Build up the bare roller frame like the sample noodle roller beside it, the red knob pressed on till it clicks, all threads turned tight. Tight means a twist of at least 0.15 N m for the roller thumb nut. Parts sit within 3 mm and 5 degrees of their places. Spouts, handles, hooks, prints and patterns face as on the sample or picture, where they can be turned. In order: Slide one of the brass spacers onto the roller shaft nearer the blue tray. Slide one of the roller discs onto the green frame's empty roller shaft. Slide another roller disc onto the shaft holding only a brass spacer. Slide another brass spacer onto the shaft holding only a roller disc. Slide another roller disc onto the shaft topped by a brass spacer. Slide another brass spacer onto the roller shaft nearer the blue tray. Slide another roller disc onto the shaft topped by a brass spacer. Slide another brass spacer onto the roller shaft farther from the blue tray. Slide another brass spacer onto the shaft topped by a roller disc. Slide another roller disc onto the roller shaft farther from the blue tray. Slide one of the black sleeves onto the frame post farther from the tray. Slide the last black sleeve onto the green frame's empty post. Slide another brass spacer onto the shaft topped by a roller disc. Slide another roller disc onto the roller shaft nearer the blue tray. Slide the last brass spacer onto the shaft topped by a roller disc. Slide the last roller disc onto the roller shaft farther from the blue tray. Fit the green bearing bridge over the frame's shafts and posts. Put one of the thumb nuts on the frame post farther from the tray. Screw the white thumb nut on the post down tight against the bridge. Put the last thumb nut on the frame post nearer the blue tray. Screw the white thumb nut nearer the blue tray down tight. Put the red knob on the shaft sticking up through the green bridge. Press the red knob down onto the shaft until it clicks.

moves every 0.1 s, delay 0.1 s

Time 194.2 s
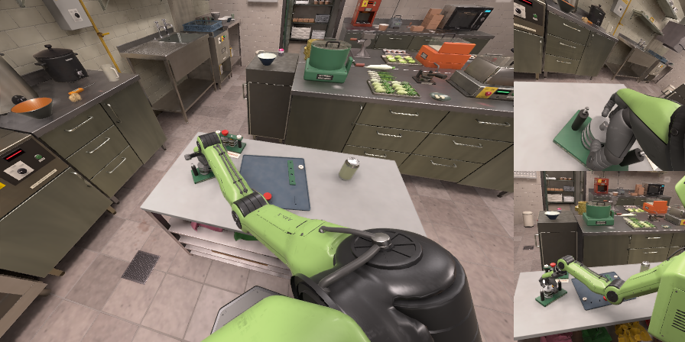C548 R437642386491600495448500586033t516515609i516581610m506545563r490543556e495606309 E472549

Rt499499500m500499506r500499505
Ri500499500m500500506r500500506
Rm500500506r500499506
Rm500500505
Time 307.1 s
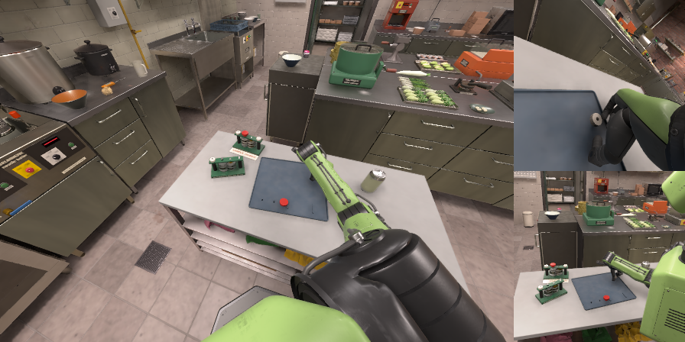C548 R572655379509598485587500549019t516523607i517572608m507543574r490540566e570612304 E472549

R496501501500496500500
R497501501500496500500
R497501500500496500500
R496501500500496500500
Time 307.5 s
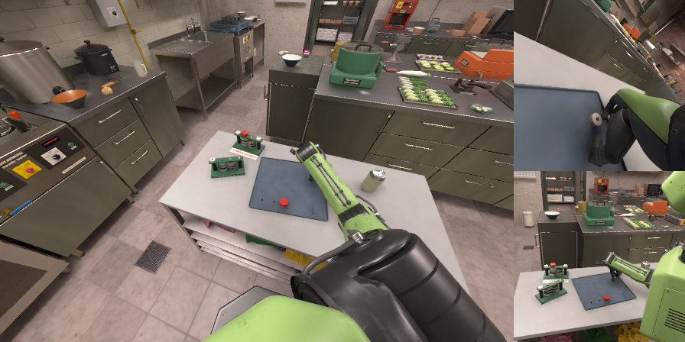C548 R570656380510598485584500554019t516523607i517571608m507543574r490540566e570612303 E472549

R496501500500497500500
R498498500500500500500
R500495500500502500500
R501492502501503500500
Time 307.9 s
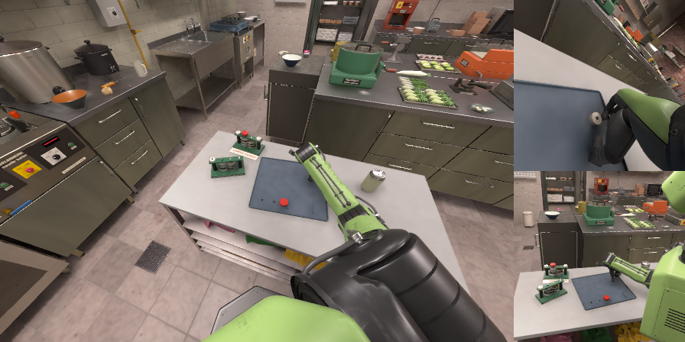C548 R570655380510598485583500555019t516523607i517571608m507543574r490540566e570612303 E472549

R502491504
R501491508500499500500
R500493510499497500500
R500496508500496500500
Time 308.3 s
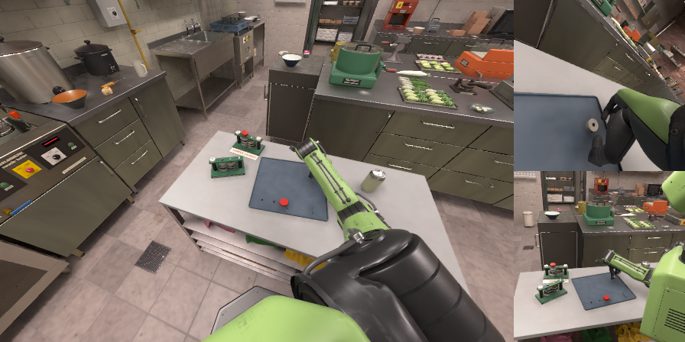C548 R570651383510598485583500556019t516523607i517571608m507543574r490540566e569611305 E472549

R500498505500497500500
hold
hold
R500500500
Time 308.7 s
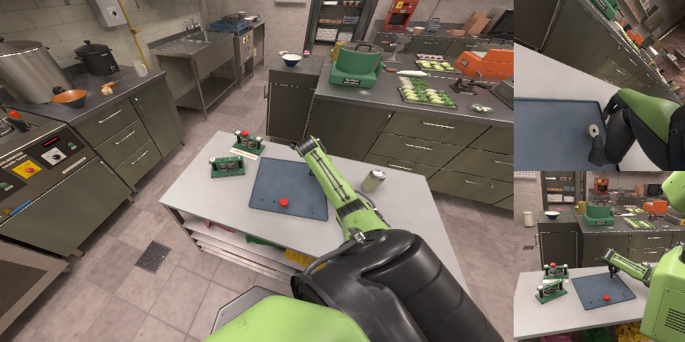C548 R570651384510598486582500558019t516523607i517571608m507543574r490540566e569610306 E472549

hold
R500501500
R499504499500499500500
R499508498500497500500
R499510498500496500500
R500510499500496500500t501504500i500496500
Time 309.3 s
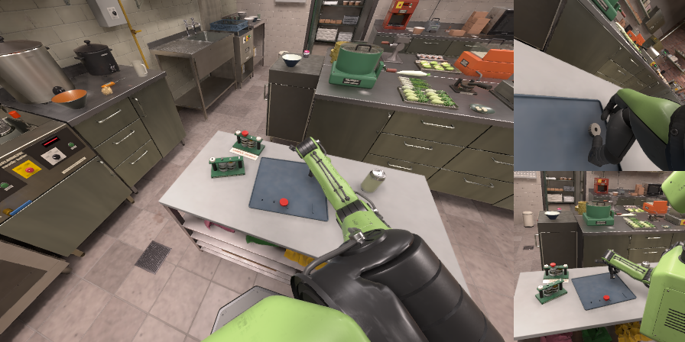C548 R570654384511598486580500560019t516523607i517571608m507543574r490540566e569611304 E472549

R500508500t501505500i501495500
R499505500500498500500i501495500
R499503500i501495500
Rt500501500i500495500
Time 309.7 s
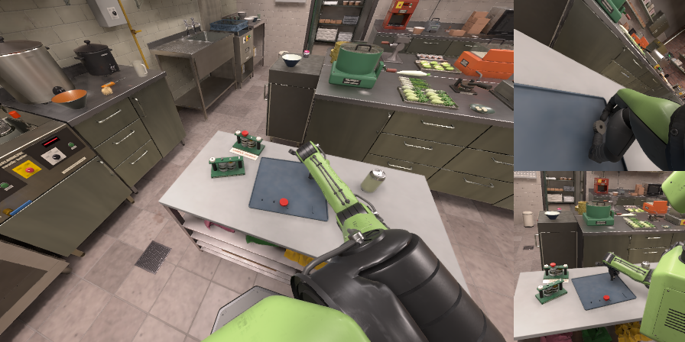C548 R570657384511598486577500563011t517528607i518565608m507543574r490540566e569612304 E472549

Rt500502499i500495500
Rt500500499i500499499
Rt501503498i501496498m500500498r500500498
Rt501507497i502493496m500500497r500500497
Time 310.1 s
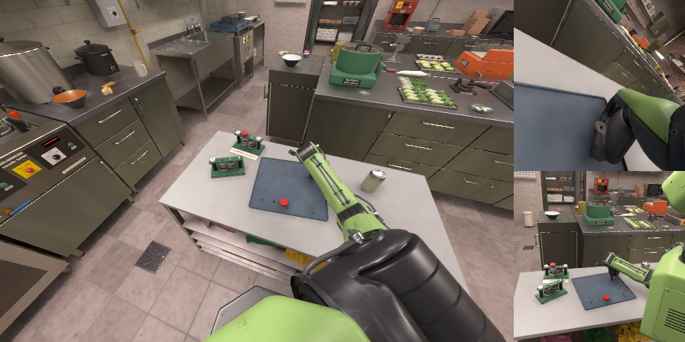C548 R570657384511598486577500563010t517528606i518563608m507543574r490540566e569612304 E472549

R500499500t500508497i501492497m500500497
R498494500t500509497i501490496m500500497r500500497
R495488501m500500497r500500497
R487484502500495500500m500500497
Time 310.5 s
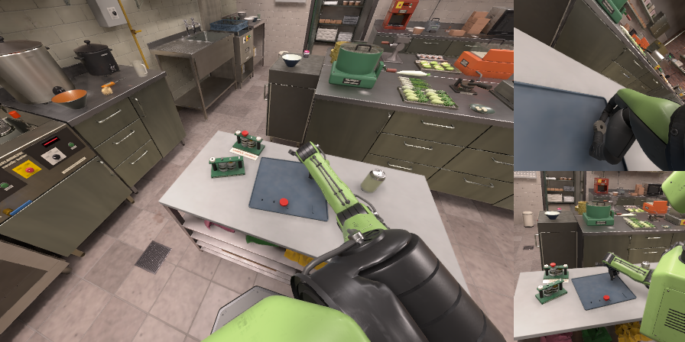C548 R569654384511598486577500563009t517530606i518563608m507544569r490541562e569612304 E472549

R478482502500489500500m500500497r500501497
R469483503500482500500
R462485504500477500500m500500497r500501497
R456485505500475500500
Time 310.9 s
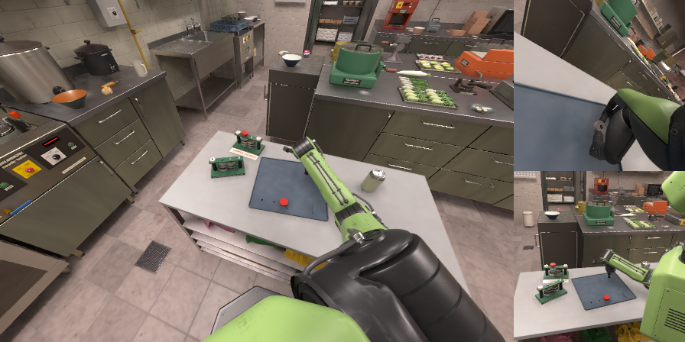C548 R559648385514598489563500578008t517530607i518563608m507544567r490541559e566613304 E472549

R452485505500474500500
R449485506500474500500m500501498r500501498
R446485506500474500500
R442485506500473500500
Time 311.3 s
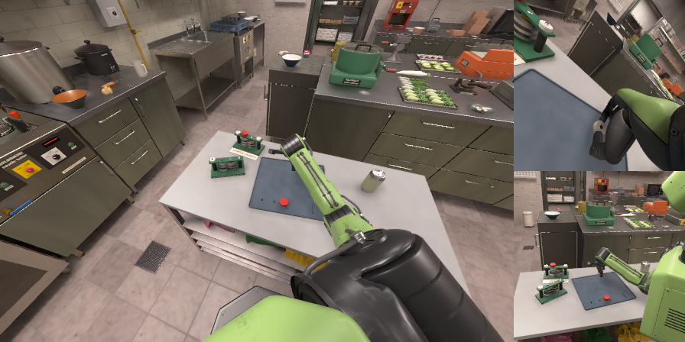C548 R538641387517598495528500596009t517530607i518563608m507544564r490542556e556617305 E472549

R440485506500474500500
R437486507500475501500
R437487507500476501500
R438488506500477500500
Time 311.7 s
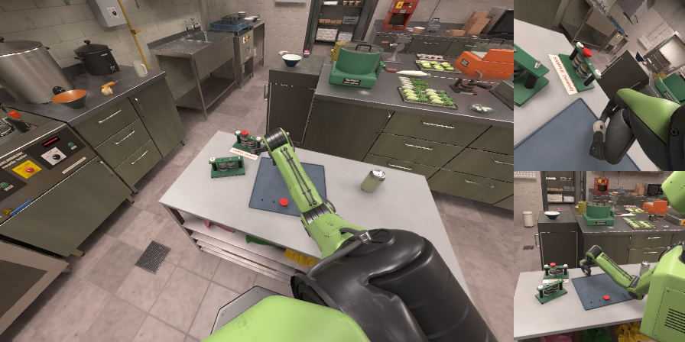C548 R512635391517598502489500599009t517530607i518563608m507545563r490543556e538618309 E472549

R440489506500478500500
R447492505500482500500
R455495504501485501500
R467499503501489501500
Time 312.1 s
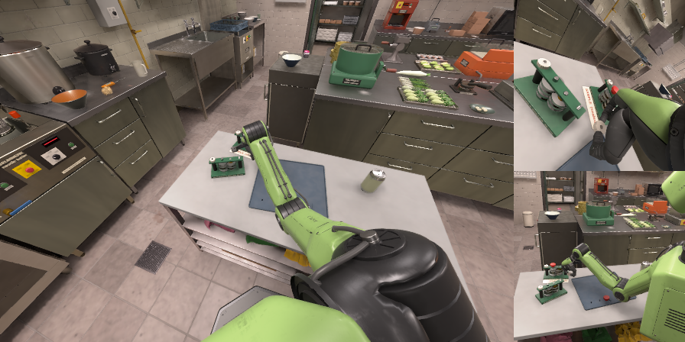C548 R488631393516598507460500592009t517530607i518563608m507545563r490543556e521615311 E472549

R477502502500493500500
R487505501500496500500
R494505500
hold
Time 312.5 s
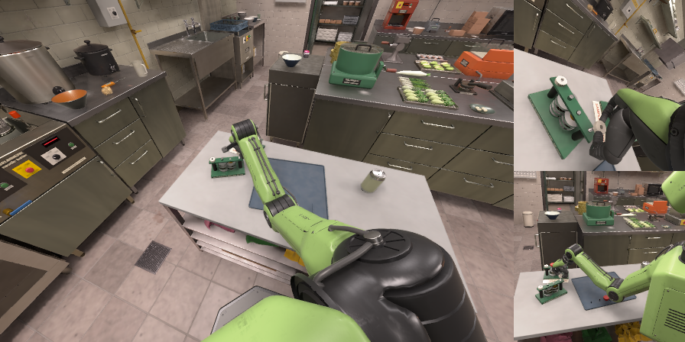C548 R479632394515598509451500587009t517530607i518563608m507545563r490543556e517614311 E472549

hold
hold
R499502500500500500500
R500504499
R500505499
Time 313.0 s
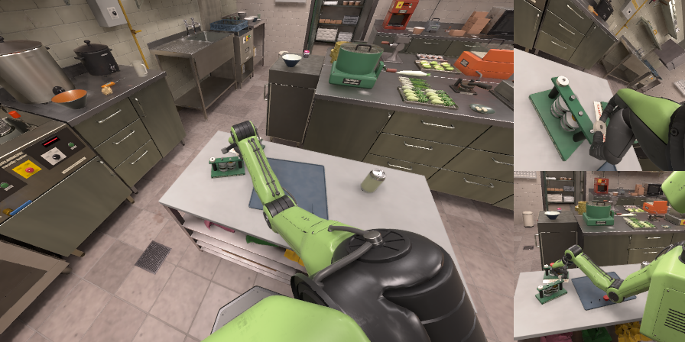C548 R479633394515598509451500587009t517530607i518563608m507545563r490543556e517614311 E472549

R500504500
R500503500
R500502500
R500501501
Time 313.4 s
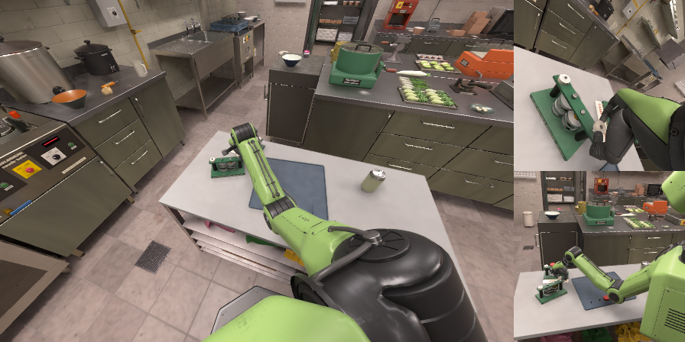C548 R479634394515598509451500587009t517530607i518563608m507545563r490543556e517614311 E472549

R501501502
R501501502
R500502500
R500502500
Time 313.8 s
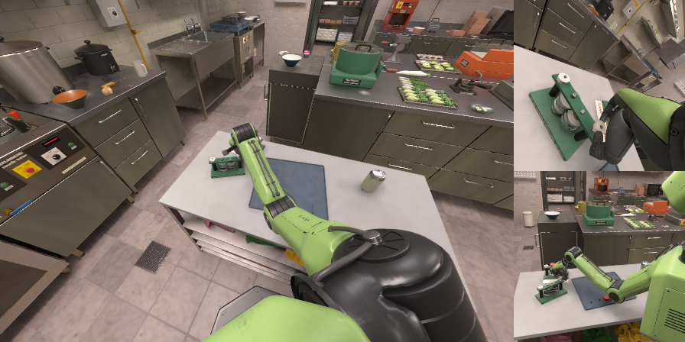C548 R479635395515598509451500587009t517530607i518563608m507545563r490543556e517614311 E472549

R500503499
R500504499
R500505499
R500505499t500507497i502490495
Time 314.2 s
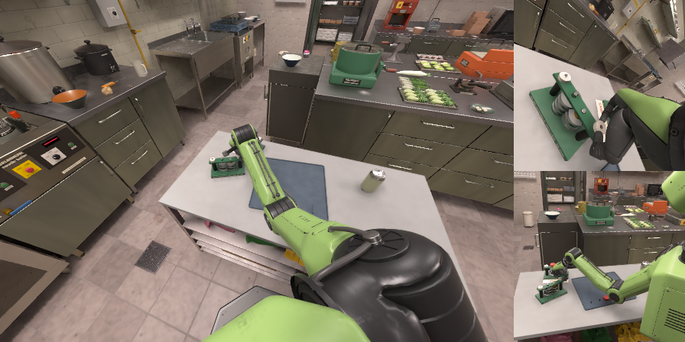C548 R479636395515598509451500587009t517530606i518563608m507545563r490543556e517615310 E472549

Rt500503499i501496498
Rt500499500i500501500
Rt500498500i500502500
R499501499t500496500i500503500
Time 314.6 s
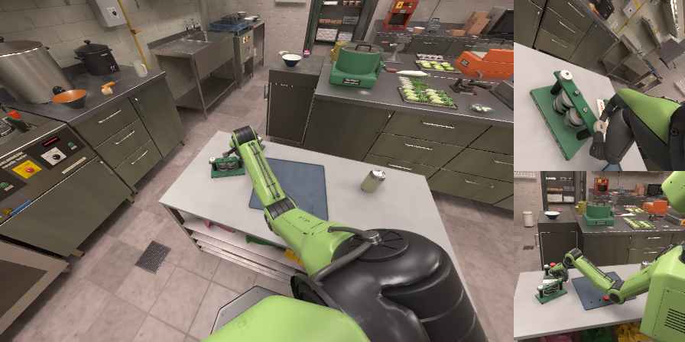C548 R479637395515598509451500587011t517529606i518565608m507545563r490543556e517615310 E472549

Rt500495501i500503500
R500500500t499497500i499504500m500499504r500499504
Rm500500506r500498506
Rt500500499m500500506r500497507
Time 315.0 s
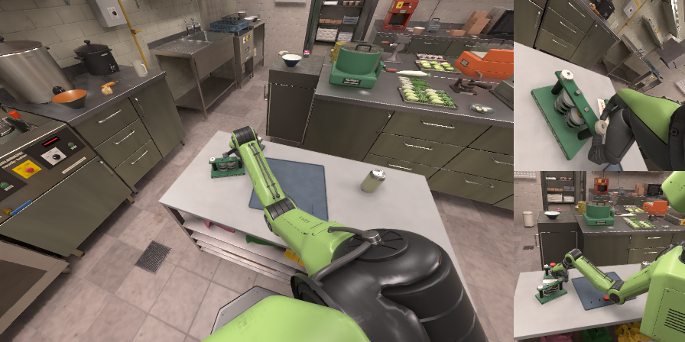C548 R479638394515598508451500587017t516525607i517570608m507544568r490541560e517615310 E472549

Rm500500506r500499505
Ri500499499m500499505r500500504
hold
Rr500500502
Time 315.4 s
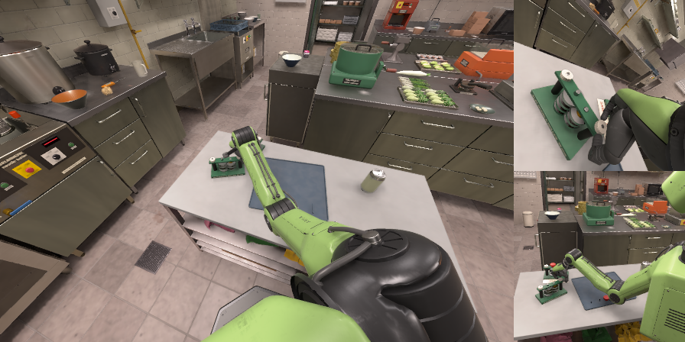C548 R479638394515598509451500587016t517525606i517569607m507543573r490540565e517615310 E472549

Rt500497500i500503500m500500501
R501498499500502501500t498489503i498511503
R502496497499504502500t498485511i498518515
R503495496498505503500t499484516i499516517
R504495495498505503500t501489513i500509511
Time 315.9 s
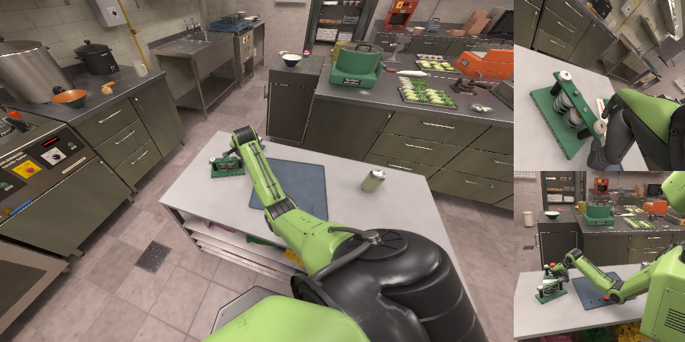C548 R480636394513599507454500589036t515513614i515584619m507543574r490540566e518615310 E472549

R504495494499505503500t502494507i500503504
R505495494499506503500t501498503i500501501
R505495493498506503500
R505496493498506503500t500499500
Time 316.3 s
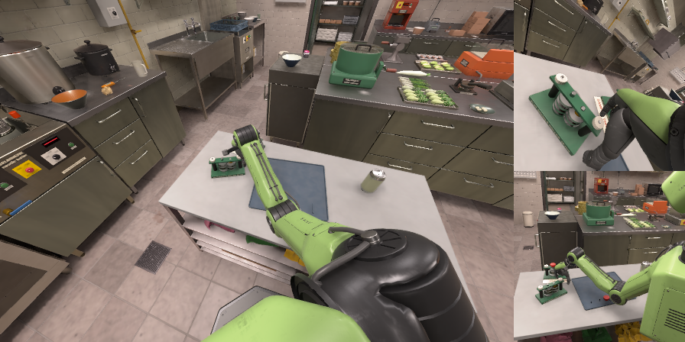C548 R481634391509599504462500593048t517504624i515590626m507543574r490540566e520617309 E472549

R505497492499506503500t498499500
R505498492499506503500
R505499492499506503500
R505500491499506503500
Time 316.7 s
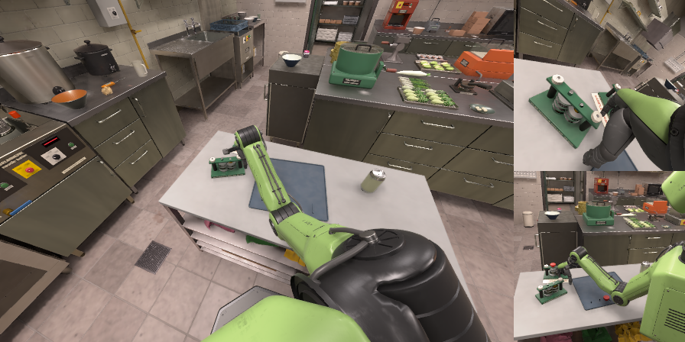C548 R484633387504600501472500596050t515503625i515592625m507543574r490540566e522618307 E472549

R505500492499505503500
R504500492499505503500i500497500
R502500495499504502500i501497500
hold
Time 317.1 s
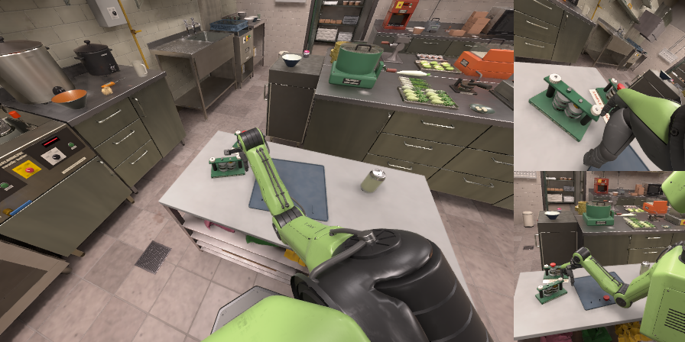C548 R485633384500600500479500598049t515503625i515590625m507543574r490540566e524620305 E472549

Ri501500500
Ri500501500
hold
R499500495500499500500
R497499489500497500500
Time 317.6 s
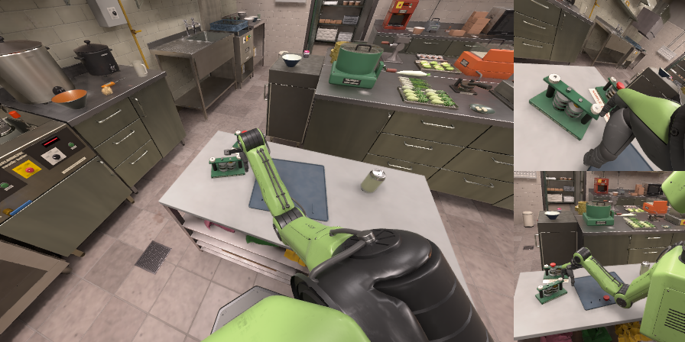C548 R485633383500600500479500598049t515503625i515590625m507543574r490540566e524620305 E472549

R495499488500496500500
R492500491500496500500
R489500495500496500500
R487500499500496500500
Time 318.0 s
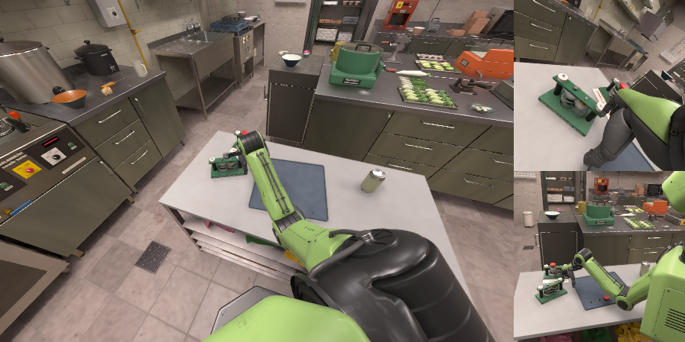C548 R483633380500600500475500597048t515503625i514590625m507543574r490540566e522622302 E472549

R487500505500496500500
R489500510
R493500513i501505500
R498500514500501500500i500508500
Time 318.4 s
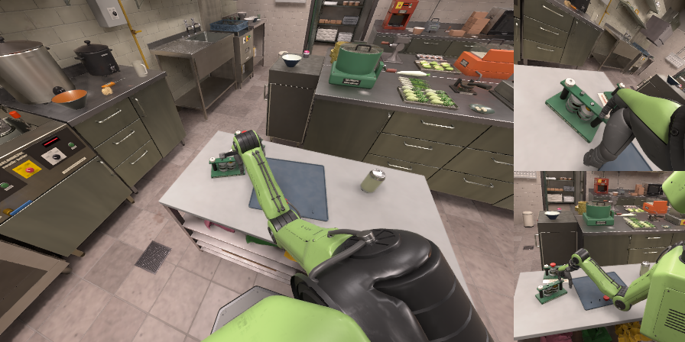C548 R479633382500600500470500596046t515503625i516584626m507543574r490540566e519620305 E472549

R503500513500503500500i499509500
R509500511500504500500i498508499
R513500506501504500500
R514500501501504500500i497500499
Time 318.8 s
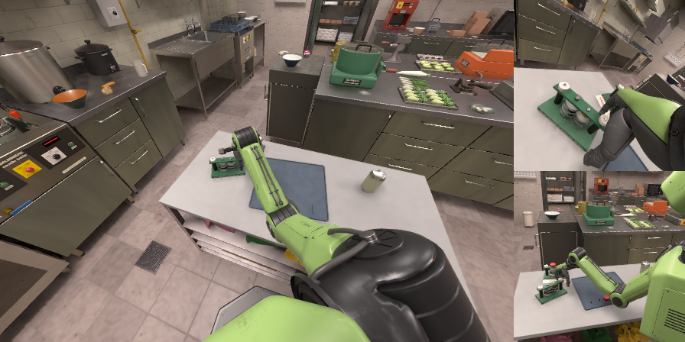C548 R480633387500600500474500597051t515503625i516595625m507543574r490540566e520618307 E472549

R512500495500504500500i498497500
R509500490
R505500487i500495501
R501500487500499500500i501495501
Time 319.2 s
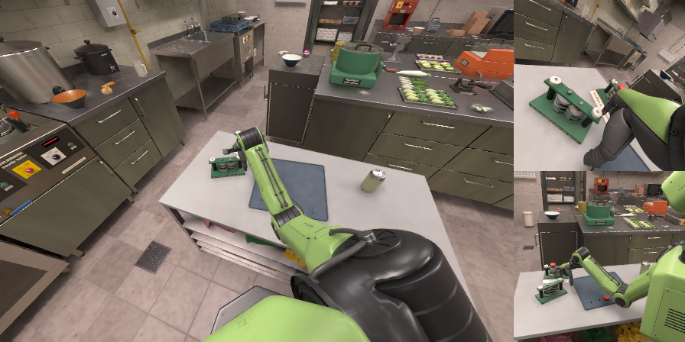C548 R484633384500600500478500598051t515503625i513595625m507543574r490540566e523620304 E472549

R496500488500498500500i501495501
R493500491500497500500i501497500
R490500496500496500500i501498500
R488501500500496500500i501500500
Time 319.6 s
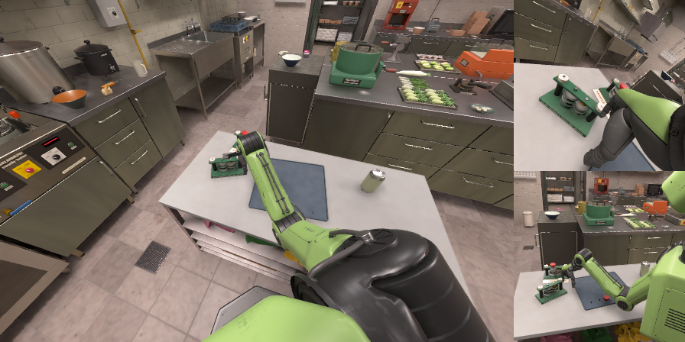C548 R483633380500600501475499597048t515503625i514589625m507543574r490540566e522622302 E472549

R489500505500497500500i501502500
R491500509500498500500
R493500513500499500500i500506500
R497500515500501500500i499509499
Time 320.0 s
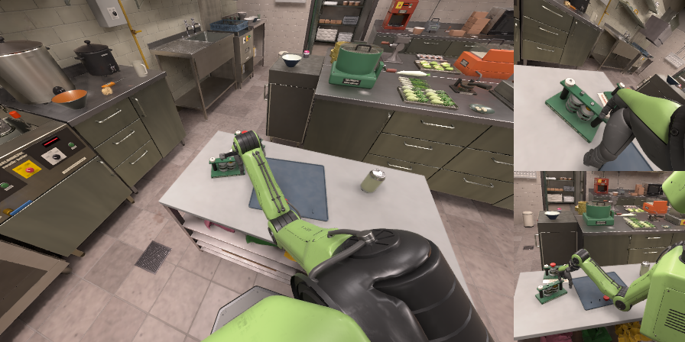C548 R479633382500600500471500596045t515503625i516584626m507543574r490540566e519620304 E472549

R503500514500502500500i498509499
R510500511500504500500i498508499
R513500505500505500500i498504499
R513499500500504500500i498500500
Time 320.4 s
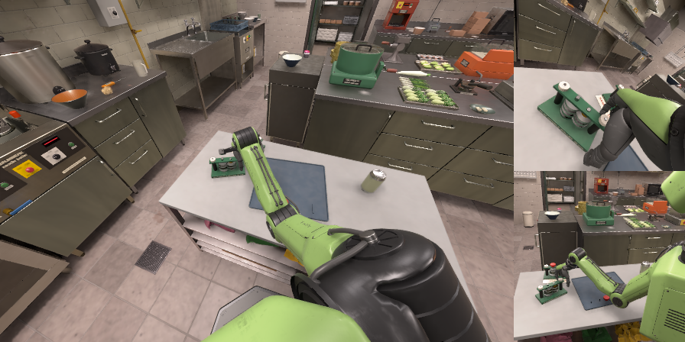C548 R480633387500600500474500597051t515503625i515595625m507543574r490540566e520618307 E472549

R512500495500503500500i499497500
R510500491500502500500i500495501
R505500492500501500500i501495501
Ri501494501
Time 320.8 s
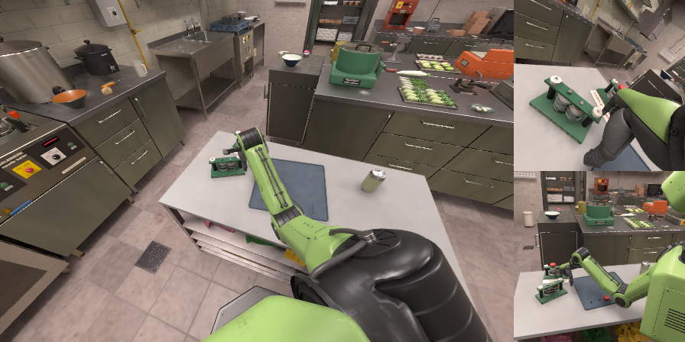C548 R484633384500600500478500598051t515503625i513595625m507543574r490540566e523620305 E472549

hold
Ri502496500
hold
R499500495500499500500
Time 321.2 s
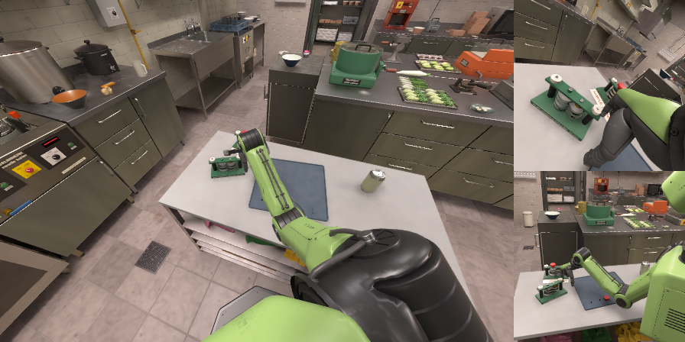C548 R485633384500600500478500598049t515503625i514590625m507543574r490540566e523620305 E472549

R498500490500498500500i502498500
R495500488500497500500
R492500490500496500500
R489500495500496500500i501501501
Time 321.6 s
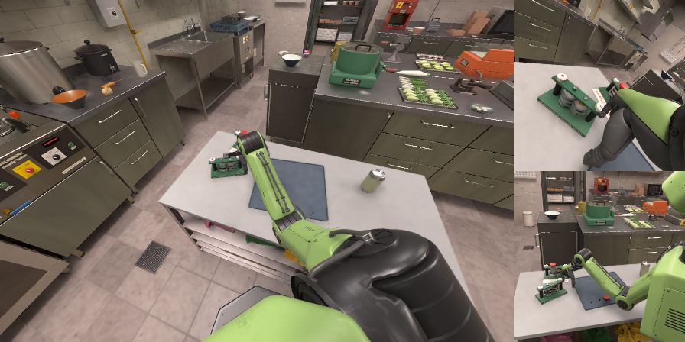C548 R483633380500600500475500597048t515503625i516588625m507543574r490540566e523622302 E472549

R488500500500496500500
R489500505500497500500i499502500
R491499509500498500500
R494499512i499506499
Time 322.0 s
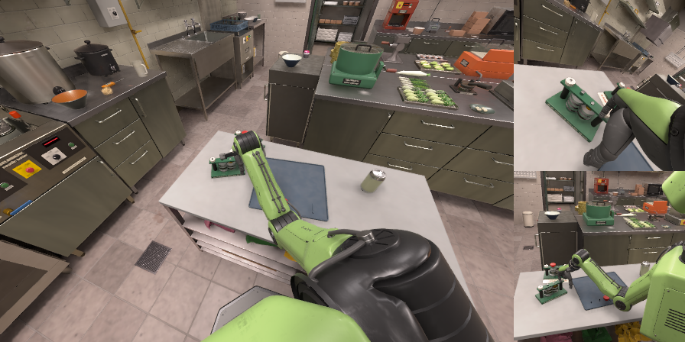C548 R479633381500600500471500596046t515503625i516584626m507543574r490540566e519621304 E472549

R498500514500501500500i499508499
R504500513500503500500i498509499
R509500510501504500500i498508499
R512500505501504500500
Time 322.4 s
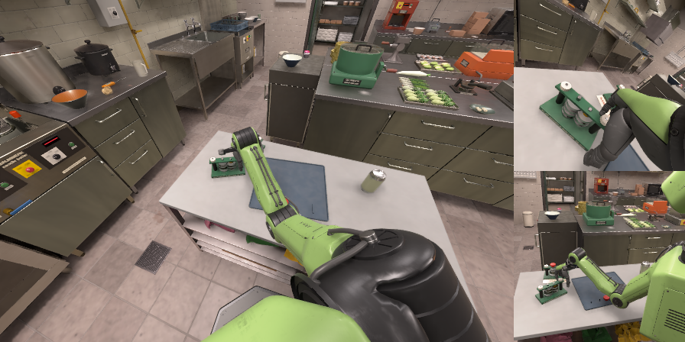C548 R479633386500600500473500596051t515503625i516595625m507543574r490540566e519618306 E472549

R513500500500504500500i498499500
R512500495500504500500
R509500491i499495501
R505500488i500494501
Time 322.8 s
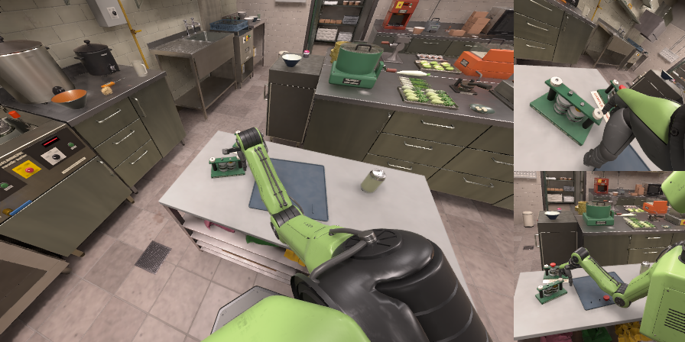C548 R484633384500600500478500597052t515503625i513596624m507543574r490540566e523620305 E472549

R501500487500499500500i501492502
R497500488500498500500i502492501
R492500491500496500500i503495501
R490500495500496500500
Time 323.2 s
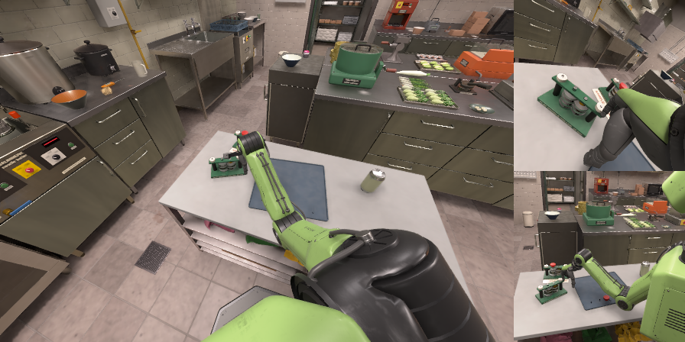C548 R483633380500600501475499597048t515503625i514588626m507543574r490540566e523622302 E472549

R489500500499496500500i501501500
R490500505499497500500i500502500
R491500509500498500500
R494500512i499505499
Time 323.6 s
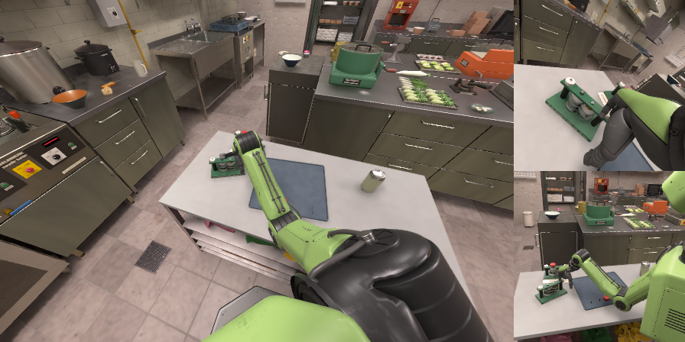C548 R479634381500600500471500596046t515503625i516584626m507543574r490540566e520621304 E472549

R498500514500501500500i499509499
R503500513500502500500i498510499
R509500511501504500500i498510499
R512500506501504500500i498505499
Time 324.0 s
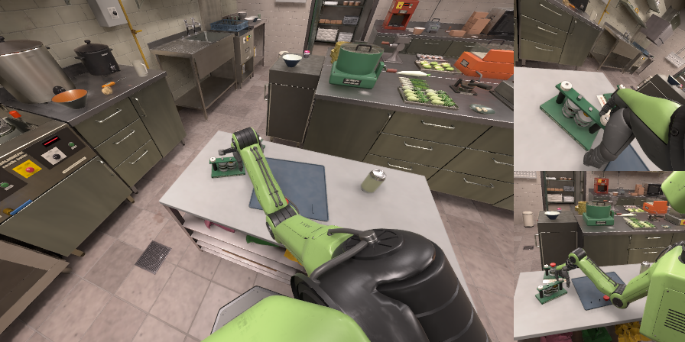C548 R480634386500600500474500596051t515503625i515595625m507543574r490540566e519618306 E472549

R513499500500504500500
R512499495500504500500i499498500
R510500491i499496500
R505500492500501500500i500494501
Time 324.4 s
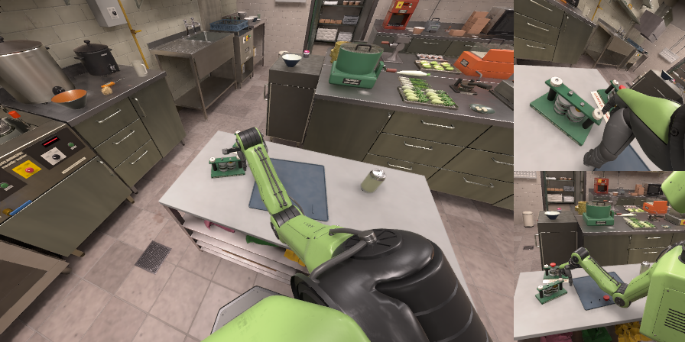C548 R484633385500600500478500597052t515503625i513597624m507543574r490540566e523620305 E472549

Ri501492501
Ri502493501
Ri502493501
hold
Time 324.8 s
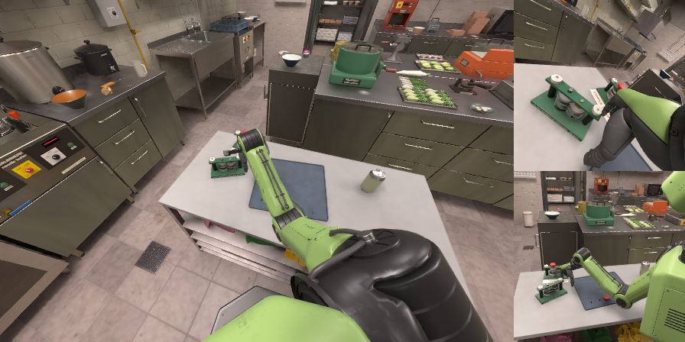C548 R484633384500600500478500598050t515503625i513592625m507543574r490540566e523620305 E472549

Ri502495501
Ri502496501
Ri503497501
Ri503498500
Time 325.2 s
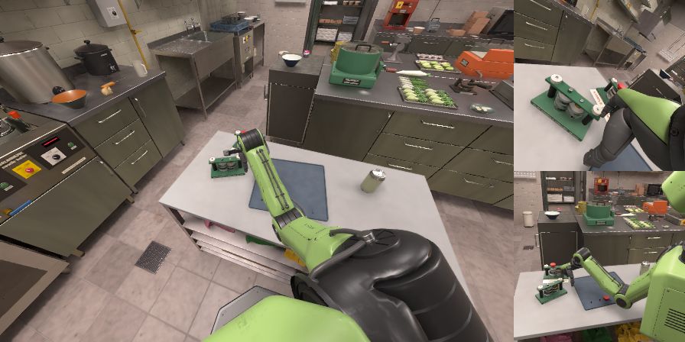C548 R484633384500600500478500598048t515503625i514589626m507543574r490540566e523620305 E472549

hold
hold
R498501494500499500500
R497501488500498500500i502500501
